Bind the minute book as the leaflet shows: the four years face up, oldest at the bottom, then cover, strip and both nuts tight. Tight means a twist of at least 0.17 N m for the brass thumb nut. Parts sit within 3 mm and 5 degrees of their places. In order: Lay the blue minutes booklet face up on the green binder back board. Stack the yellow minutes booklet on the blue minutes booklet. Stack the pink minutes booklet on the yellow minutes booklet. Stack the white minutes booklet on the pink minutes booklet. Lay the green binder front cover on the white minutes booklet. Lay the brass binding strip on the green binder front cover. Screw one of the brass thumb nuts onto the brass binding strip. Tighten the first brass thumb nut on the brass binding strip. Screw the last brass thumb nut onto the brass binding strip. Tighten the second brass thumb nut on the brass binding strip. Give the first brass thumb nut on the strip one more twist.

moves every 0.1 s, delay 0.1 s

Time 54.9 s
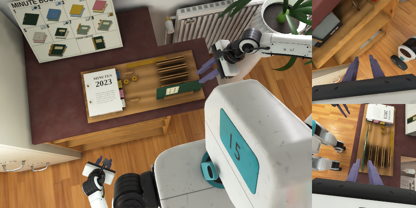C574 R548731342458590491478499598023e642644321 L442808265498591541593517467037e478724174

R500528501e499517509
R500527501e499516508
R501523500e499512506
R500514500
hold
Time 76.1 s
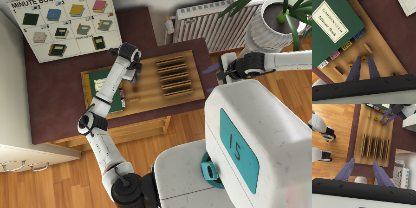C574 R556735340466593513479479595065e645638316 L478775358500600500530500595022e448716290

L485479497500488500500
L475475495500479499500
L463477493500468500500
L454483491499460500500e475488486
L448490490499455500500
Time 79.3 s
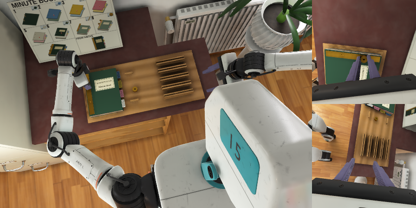C574 R556735340466593513479479595065e645638316 L425767348500600500463500593022e426708273

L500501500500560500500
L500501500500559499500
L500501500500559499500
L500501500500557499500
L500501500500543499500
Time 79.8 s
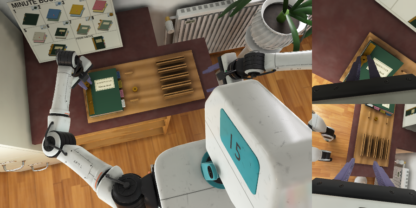C574 R556735340466593513479479595065e645638316 L425767348500600500568500574022e424704273

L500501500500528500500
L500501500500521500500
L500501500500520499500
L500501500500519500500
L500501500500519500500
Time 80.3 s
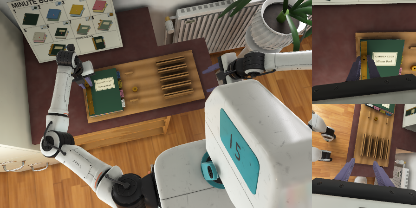C574 R556735340466593513479479595065e645638316 L424767348500600500595500531022e423703272

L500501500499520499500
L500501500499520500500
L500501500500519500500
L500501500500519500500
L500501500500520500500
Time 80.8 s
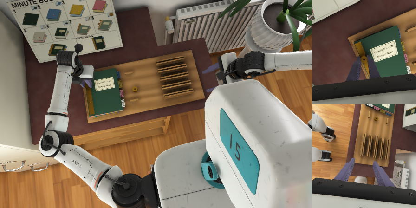C574 R556735340466593513479479595065e645638316 L424767347500600500600500494022e423702272

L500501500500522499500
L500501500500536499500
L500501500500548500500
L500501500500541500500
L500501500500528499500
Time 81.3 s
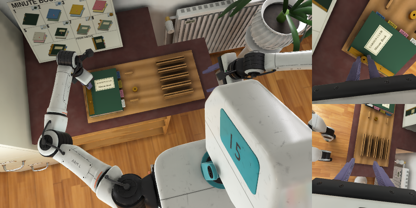C574 R556735340466593513479479595065e645638316 L424767348499600500577501436022e422700272

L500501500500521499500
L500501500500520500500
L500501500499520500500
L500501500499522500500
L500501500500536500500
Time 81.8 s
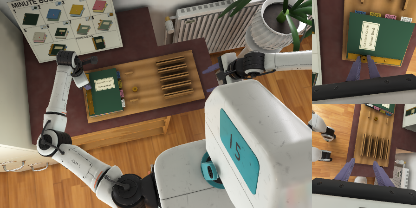C574 R556735340466593513479479595065e645638316 L424767348500600500545500410022e422699272

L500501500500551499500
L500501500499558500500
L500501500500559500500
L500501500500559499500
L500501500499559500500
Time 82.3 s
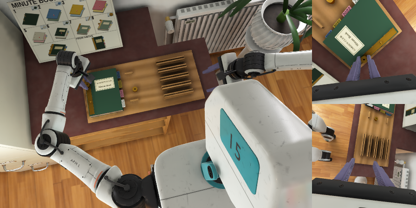C574 R556735340466593513479479595065e645638316 L424767348500600500451500413022e421698272

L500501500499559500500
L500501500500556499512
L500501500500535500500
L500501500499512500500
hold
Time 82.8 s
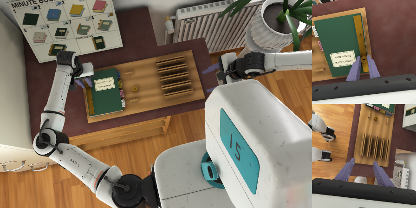C574 R556735340466593513479479595065e645638316 L425767348500600500402500481022e421696272

L500501500500500500500
hold
L500499500
hold
hold
L500500500500476500500
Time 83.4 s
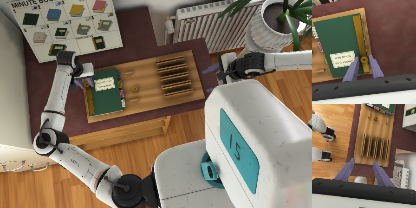C574 R556735340466593513479479595065e645638316 L425768348500600500402500482034e421696273

L500500500500453500500
L500500500500445500500
L500500500500444501500
L500500500500444501500e502507500
L500500500500444500500
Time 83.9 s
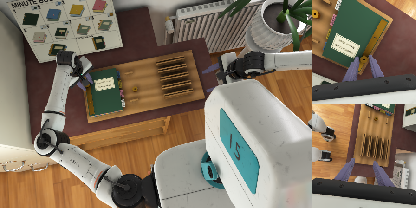C574 R556735340466593513479479595065e645638316 L424767348500600500442500419034e421697273

L500500500500444500500
L500500500500444500500
L501500500500444500500
L500500500500444500500
L500500500500444501500
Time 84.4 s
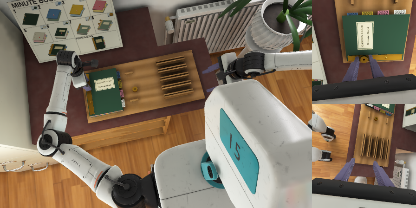C574 R556735340466593513479479595065e645638316 L425767348500600500542500409034e422700273

L500500500500444501500
L500500500500444500500
L500500500500444500500
L500500500500444501500
L500500500500444501500
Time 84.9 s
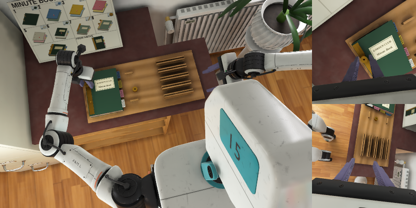C574 R556735340466593513479479595065e645638316 L425767347500600499600500492034e423702273

L500500500500444500500
L500500500500444500500
L500500500500444501500
L500500500500444501500
L500500500500444501500e504508501
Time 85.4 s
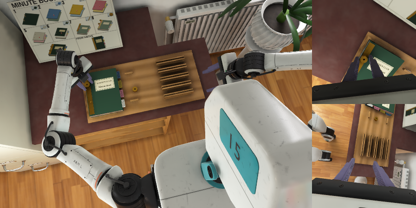C574 R556735340466593513479479595065e645638316 L425767347500600500556500583034e424704273

L500500500500444500500
L500500500500444500500
L500500500500444501500
L500500500500444501500
L500500500500448500466
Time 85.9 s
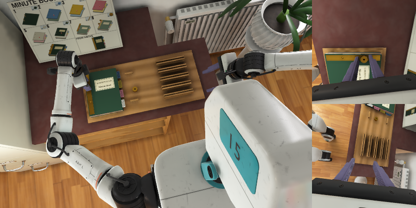C574 R556735340466593513479479595065e645638316 L425767347500600500455500589034e426708273

L500500500500467500500
L500500500499488500500
hold
hold
hold
